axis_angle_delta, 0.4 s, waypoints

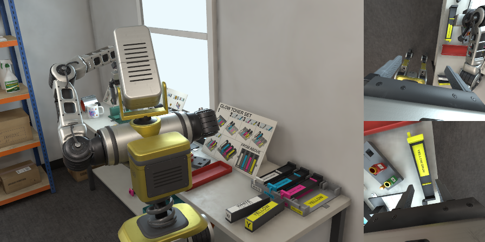R 566 -227 131, 0 0 -100, -21 98 0, 55. L 399 -51 471, 0 0 -100, 0 -100 0, 110. Base. Camera -983 320 901, 85 -38 -36, -42 -90 -6

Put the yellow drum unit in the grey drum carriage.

right position: -0.1 0.0 -10.3; rotation: 0.02 -0.97 0.26 0.2
left position: 0.0 0.0 0.0
base: 0.0 0.0 0.0
